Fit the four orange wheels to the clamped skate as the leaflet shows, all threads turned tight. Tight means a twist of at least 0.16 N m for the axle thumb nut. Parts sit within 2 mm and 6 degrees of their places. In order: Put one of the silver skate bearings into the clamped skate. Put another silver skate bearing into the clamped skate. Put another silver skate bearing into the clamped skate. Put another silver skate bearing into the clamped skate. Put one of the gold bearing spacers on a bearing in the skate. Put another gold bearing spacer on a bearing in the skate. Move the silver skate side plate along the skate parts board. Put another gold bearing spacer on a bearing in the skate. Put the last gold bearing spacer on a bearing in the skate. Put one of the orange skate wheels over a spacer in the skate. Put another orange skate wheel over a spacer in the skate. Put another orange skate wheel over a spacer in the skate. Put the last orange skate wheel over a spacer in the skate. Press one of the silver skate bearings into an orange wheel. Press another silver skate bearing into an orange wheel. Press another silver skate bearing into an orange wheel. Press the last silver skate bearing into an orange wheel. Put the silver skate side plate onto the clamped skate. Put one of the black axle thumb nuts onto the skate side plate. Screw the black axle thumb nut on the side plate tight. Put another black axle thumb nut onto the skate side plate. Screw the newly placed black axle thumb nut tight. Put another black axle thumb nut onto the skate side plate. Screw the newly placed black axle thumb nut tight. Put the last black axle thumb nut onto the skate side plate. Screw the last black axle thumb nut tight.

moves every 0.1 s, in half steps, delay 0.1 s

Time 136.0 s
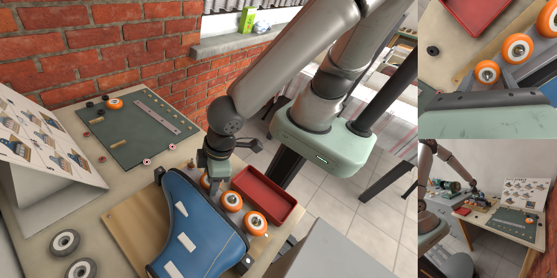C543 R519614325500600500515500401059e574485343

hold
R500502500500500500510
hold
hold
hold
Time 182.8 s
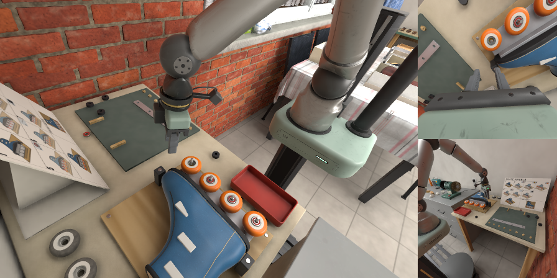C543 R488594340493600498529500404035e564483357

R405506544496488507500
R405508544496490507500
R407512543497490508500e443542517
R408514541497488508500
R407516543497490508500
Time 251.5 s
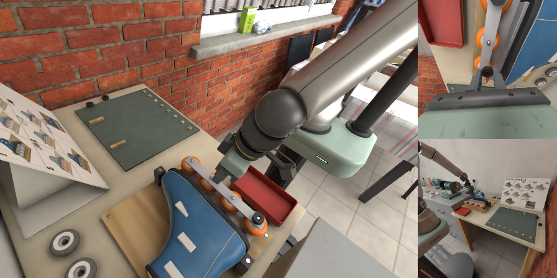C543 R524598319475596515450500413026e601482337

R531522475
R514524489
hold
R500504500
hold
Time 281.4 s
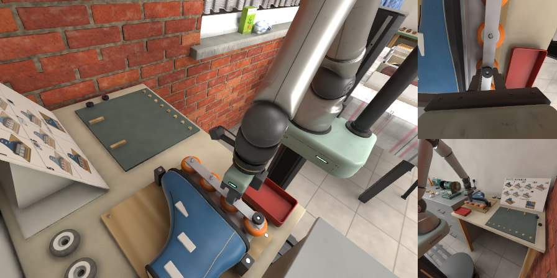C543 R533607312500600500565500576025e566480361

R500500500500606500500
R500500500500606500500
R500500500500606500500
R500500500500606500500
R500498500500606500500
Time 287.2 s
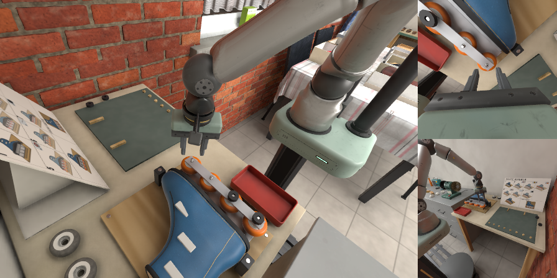C543 R503599341500600509400500493039e577486340

R422502575507480501500
R422502575507478501500
R424504574506478503500
R425504575507478504500
R424506576508478503500
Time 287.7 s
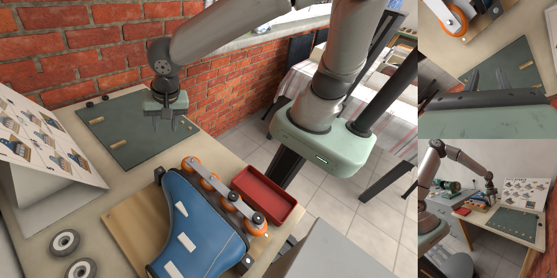C543 R482600362496599515404500473039e561492345

R422506575506480503500
R422506575506480503500
R424508574507478504500
R422510572507478504500
R422510575507478504500
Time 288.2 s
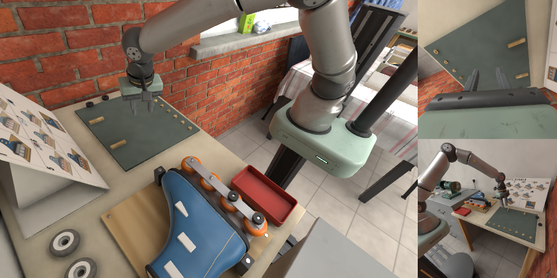C543 R461602382490597520411500454039e546500354

R422510575506478506500
R422512572506480506500
R422512572506480506500
R422516572506478506500
R424516574506478506500
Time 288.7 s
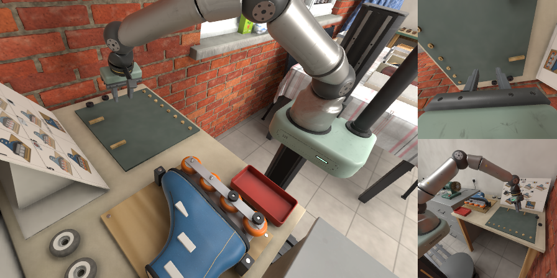C543 R439605402482596523423500437039e531511367

R422520572506478506500
R424522571504478507500
R427528568503480506500
R432532562503482506500
R445536550503484506500
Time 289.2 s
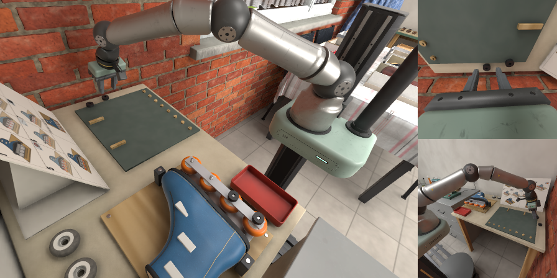C543 R419612422473594522437500423039e519528385

R460536537503488506500
R477534520
R490528507
R497514500500500500500
hold
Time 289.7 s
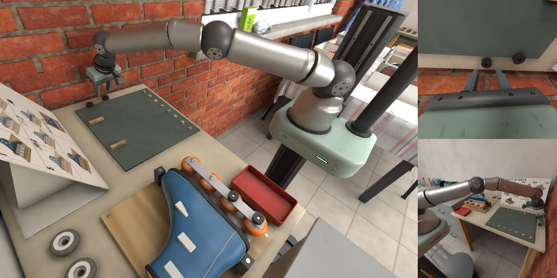C543 R411620429469593522442500418039e515544396

hold
R503508500
R503518500
R503524500
R500524500
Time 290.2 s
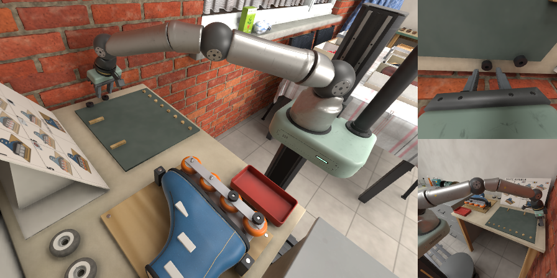C543 R412623429470593522442500418039e515546396

R500518500
R500512500
R500506500
hold
hold
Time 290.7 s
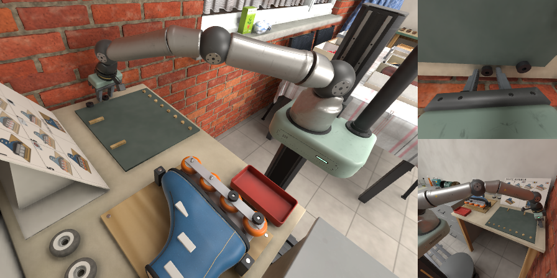C543 R412627429470593522442500418039e515548396

R500500500500500500461
hold
hold
hold
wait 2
R500484500
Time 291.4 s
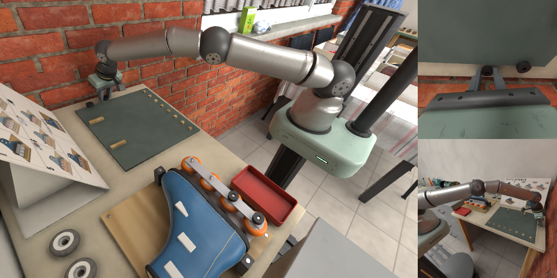C543 R412627429470593522442500418026e515548396

R503464497
R517442483
R534432466500502500500
R552436450500504500500e531394432
R565450441500504500500
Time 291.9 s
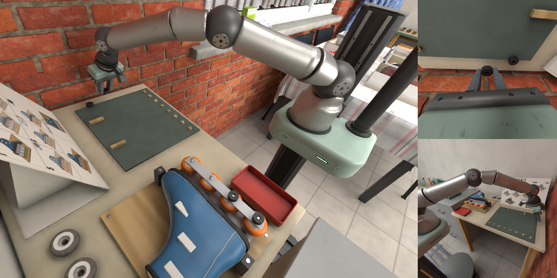C543 R417614424469593522442500419026e517534391

R571462432500504500500
R573468432500504497500
R572474431500504497500
R573478429501506499500
R573480429
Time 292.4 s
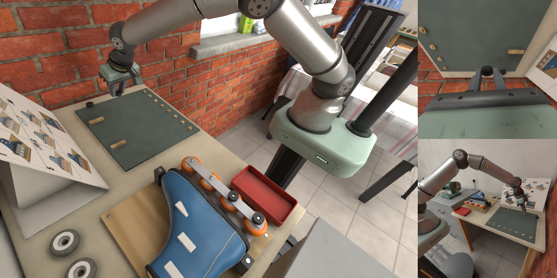C543 R436604405470593523439500421026e530510372

R573482429499504499500
R573484429499504499500
R573486429501504499500
R575488428501504499500
R575490428
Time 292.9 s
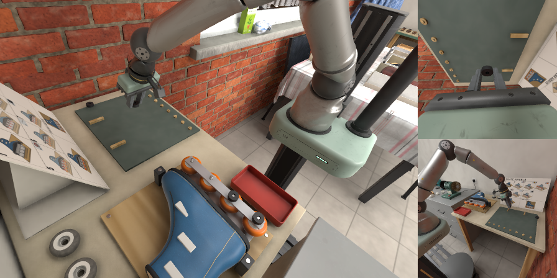C543 R457600386471593524436500423026e546497357

R575492428499504499500
R575492428
R575492428500504500500
R573494429
R575496428501504499500
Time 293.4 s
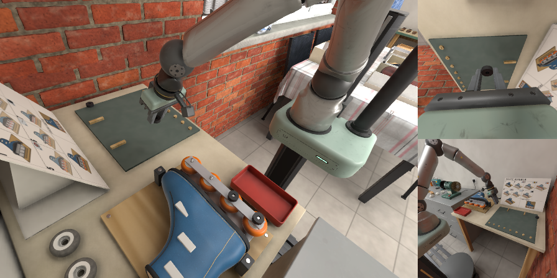C543 R477597366472593524433499425026e564489346

R575496428501504499500
R573498426500504500500
R575500428499504499500
R575502428500504497500
R573504429500504500500
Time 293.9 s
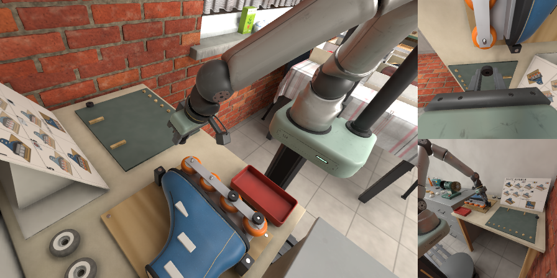C543 R498597346473593525431500428026e583486337

R572508431500504500500
R568510435
R558516445501502499500
R545518458
R524520473
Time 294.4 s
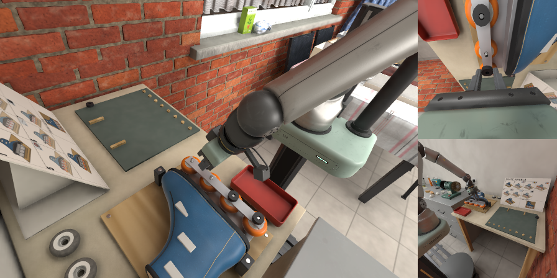C543 R516600329474593527429500430026e599488330

R510522490
R503514497
hold
hold
hold
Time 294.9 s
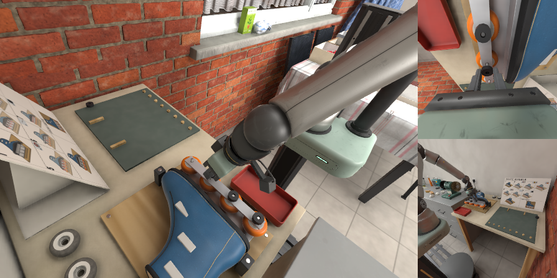C543 R518603326474593527429500430026e600490328

R497506500499492501500
R497510500499482501500
R499510499500476500500
R499508499500474500500
R499508499500472500500
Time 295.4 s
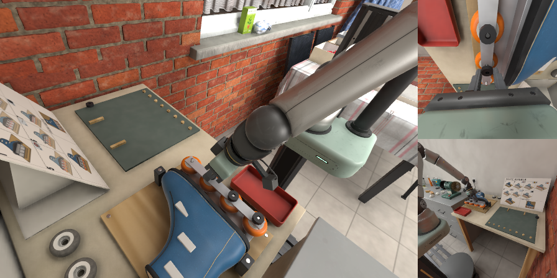C543 R518605326470593523439500421026e600489329

R499508499500474500500
R500504500500484500500
R499504499500494500500
hold
hold
R500500500500500500500
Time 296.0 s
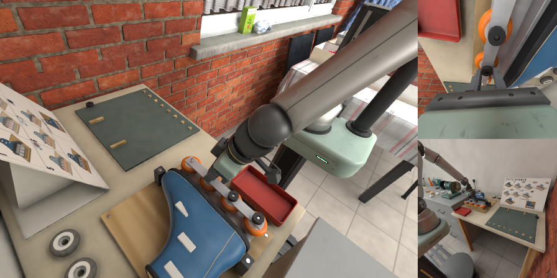C543 R518606326467593518451500413026e598486332

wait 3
R500500500500500500510
R500500500500500500509
hold
hold
R500502500499500499500
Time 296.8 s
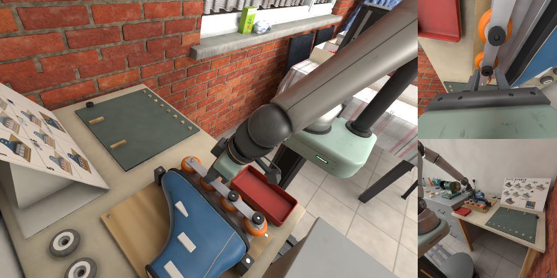C543 R518606326467593518451500413035e598486332

R500502500497498494500
R500504500493498487500
R503504497489498480500
R503502497486500475500
R504500499486500472500
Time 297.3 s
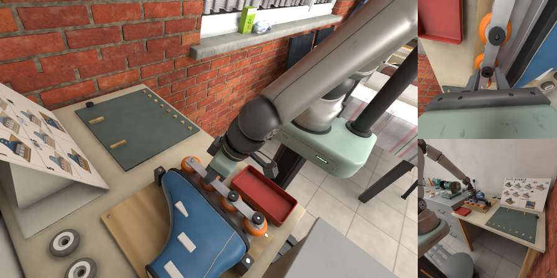C543 R518607326478597512452500412035e591484337

R504500499486500475500
R503498497487500479500
R503500497491500483500
R501500499494500489500
R501500499496490493500
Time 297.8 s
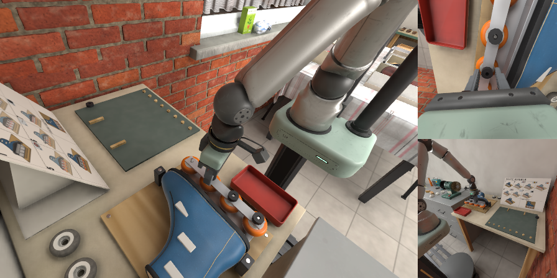C543 R519606325498600501452500412035e579482345

R500500500497464497500
R500502500499436499500
R501500501500414500500
R499500501501402501500
R500500500501398501500
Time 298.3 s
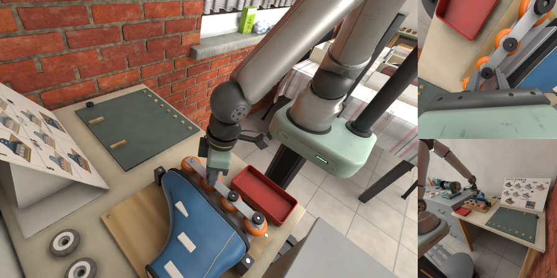C543 R519606325500600500504500400035e575481350

R500500500500396500500
R500500500500396500500
R500500500500396500500
R500500500500396500500
R500500500500396500500
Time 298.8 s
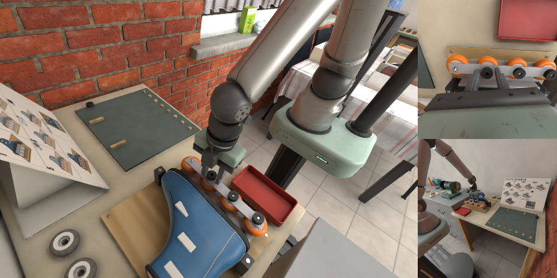C543 R519606325500600500586500448035e570480357

R500500500500396500500
R500500500500398500500
R500500500500398500500
R500500500500396500500
R500500500500396500500
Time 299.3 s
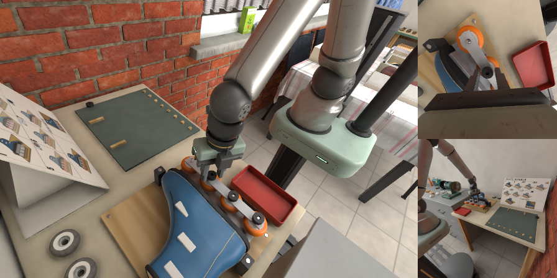C543 R519606325500600500590500543035e564480364

R500500500500396500500
R500500500501396501500
R500500500500396500500
R500500500500398500500
R499502501500398500500e484506521
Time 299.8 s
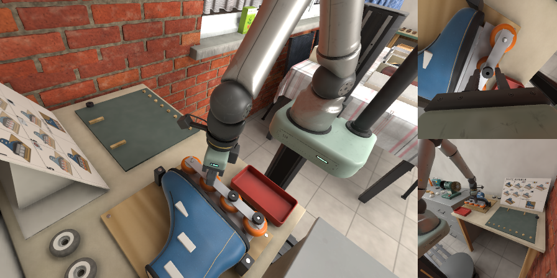C543 R519606325500600500514500599035e559481371

R501502501500396500500
R500500500500402500500
R500500500500418500500
R500500500500440500500
R500500500500470500500e486506517
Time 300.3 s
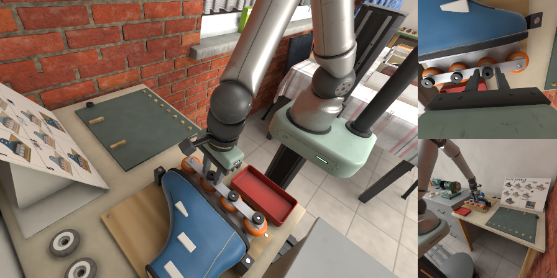C543 R519607325500600500433500574035e554483378

hold
hold
hold
R500500500499528499487
R500500500499558499500
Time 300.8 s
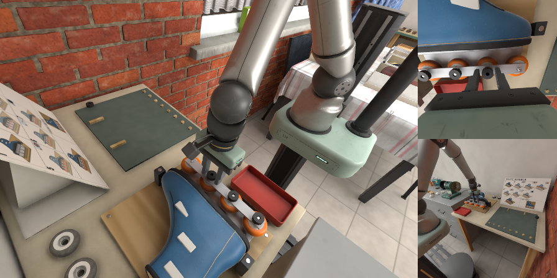C543 R519607325500600500429500571035e552484380

R500500500500580500500
R500500500500596500500
R500500500500602500500
R500500500500602500500
R500500500500602500500
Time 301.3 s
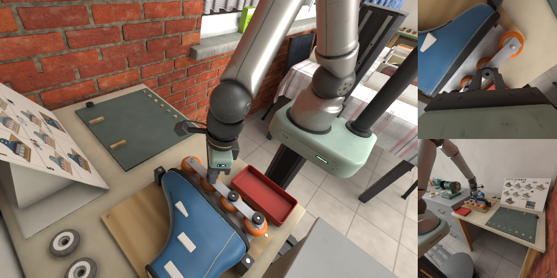C543 R519607325500600500505500600025e557482374

R500500500500604500500
R501500499501604499500
R501500499501602499500
R501498499500602500500
R500498500500602500500
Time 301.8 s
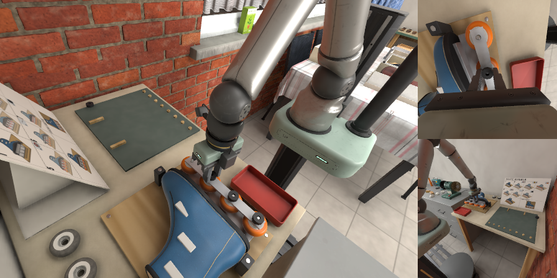C543 R519607325500600500586500552025e562480367

R500498500500602500500
R501498499500602500500
R501498499500602500500
R501498499500604500500
R500498500500604500500
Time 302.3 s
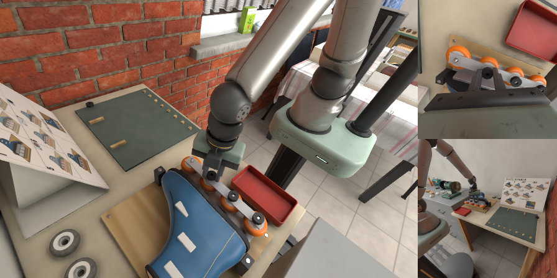C543 R519607325500600500591500458025e567480361

R500498500500602500500
R500498500500602500500e523502469
R500498500500602500500
R500498500500602500500
R500498500500604500500
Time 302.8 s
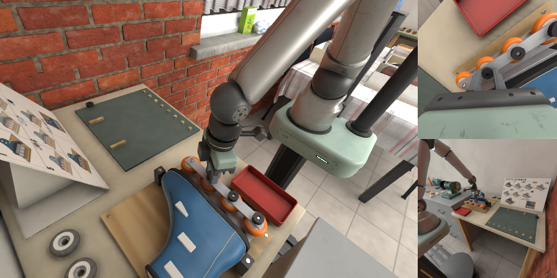C543 R519607325500600500516500401025e573480353

R500498500500602500500
R500498500500602500500
R500498500500602500500
R500498500500604500500
R500498500500602500500
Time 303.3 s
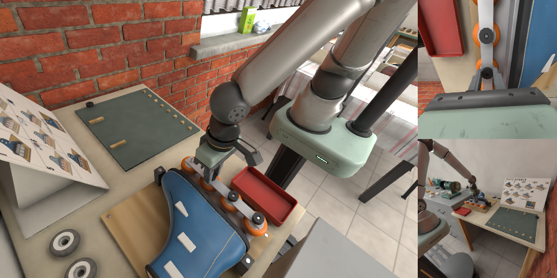C543 R519607325500600500427500431025e578482346

R500498500500602500500
R500498500500602500500
R500498500500602500500
R500498500500604500500
R500498500500604500500
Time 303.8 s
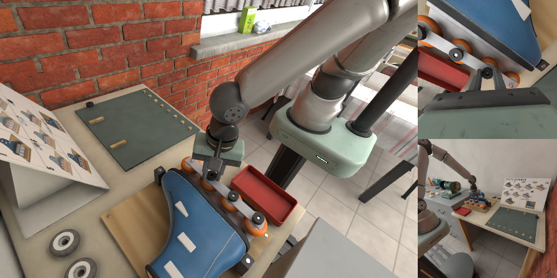C543 R519607325500600500402500522025e583486337

R500498500500602500500
R500498500500598500500
R500498500500586500500
R501496499500564500510
R501496499500512500500
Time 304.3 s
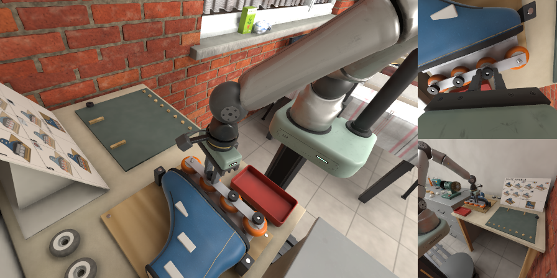C543 R519607325500600500455500589027e589491329

R500500500501458501500
R499502501500422500500
R501500501500404500500e482482527
R499500501500398500500
R500500500500398500500
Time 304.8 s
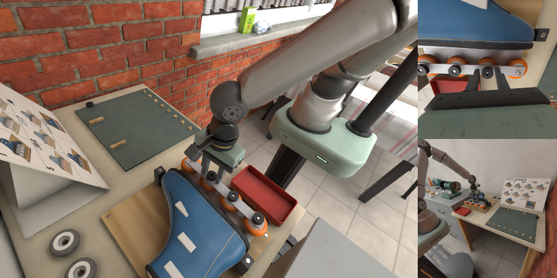C543 R519607325500600500415500553035e587488332

R500500500500398500500
R501500501500398500500
R500500500500398500500
R500498500500398500500
R500500500500398500500
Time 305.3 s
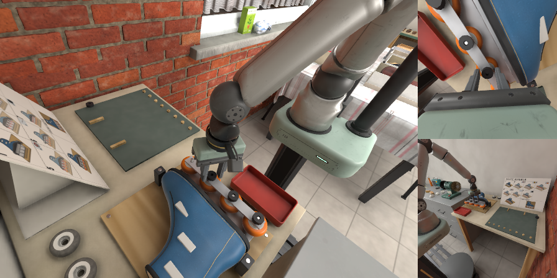C543 R519607325500600500409500460035e581484341

R500500500500396500500
R500500500500396500500
R500500500500398500500
R500500500500398500500
R500500500500398500500
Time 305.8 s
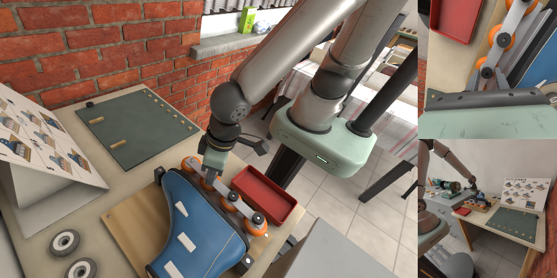C543 R519607325500600500483500401035e575481349

R500500500500398500500
R500500500500398500500
R500500500500398500500
R500500500500398500500
R500500500500398500500
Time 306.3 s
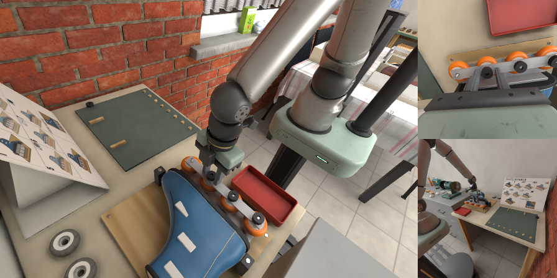C543 R519607325500600500572500431035e570480357

R500500500500398500500
R500500500500398500500
R500500500500398500500
R500500500500398500500
R500500500500398500500
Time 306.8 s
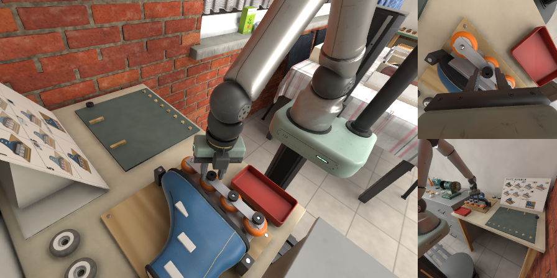C543 R519607325500600500598500521035e565480364

R500500500500398500500
R500500500500398500500
R500500500500398500500
R500500500500398500500e487504521
R500500500500396500500
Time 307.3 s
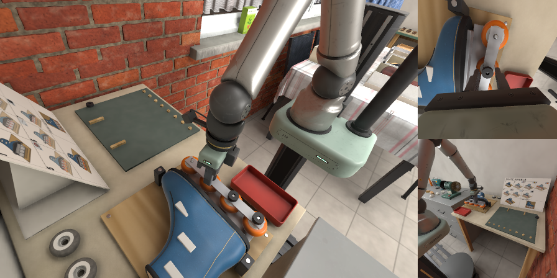C543 R519607325500600500538500593035e559481370

R500500500500396500500
R499500501500398500500
R500500500500402500500
R500500500500414500500
R500500500500432500500
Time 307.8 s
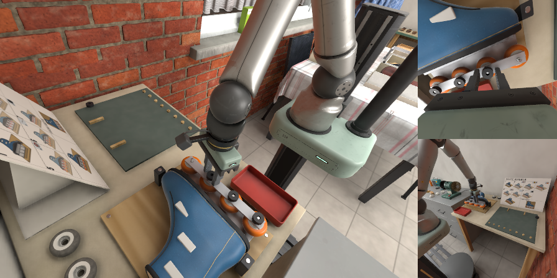C543 R519606325500600500446500584035e555483377

R500500500500460500500e486506520
hold
hold
hold
R500500500500528500487
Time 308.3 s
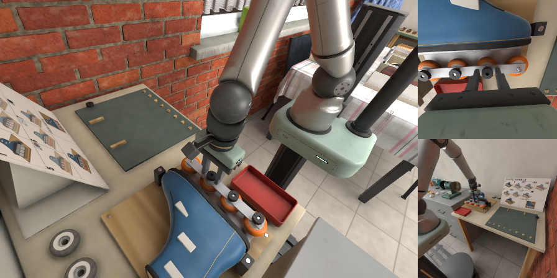C543 R519606325500600500427500569035e552484381

R500500500500558500500
R500500500500582500500
R500500500500596500500
R500500500500602500500
R500500500499602501500
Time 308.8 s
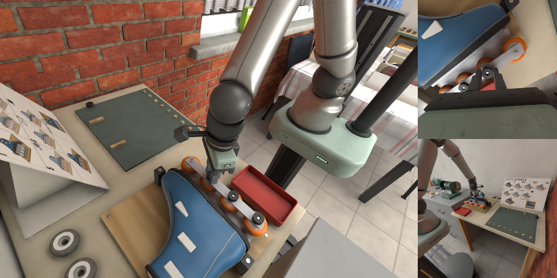C543 R519607325500600500486500599026e555482376

R500500500500602500500
R501500499500602500500
R501500499500602500500
R501500499500602500500
R500500500500602500500
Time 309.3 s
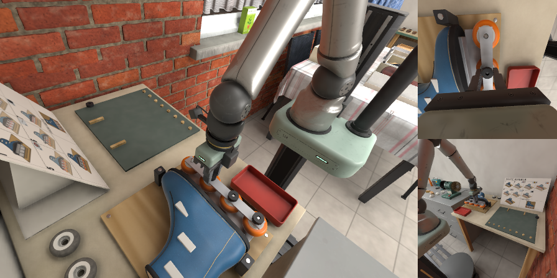C543 R519607325500600500574500567026e561481369

R500500500500604500500
R501500499500604500500
R501500499500602500500
R501500499500602500500
R500500500500602500500
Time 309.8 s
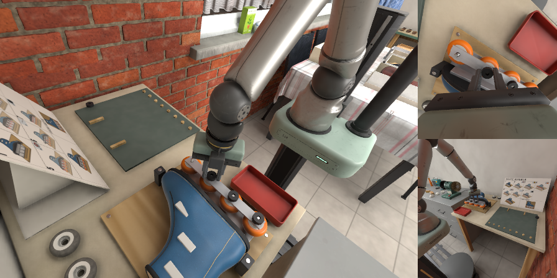C543 R519607325500600500597500476026e566480362

R500498500500602500500
R499498499500602500500
R499498499500602500500
R499498499500604500500
R499498499500604500500
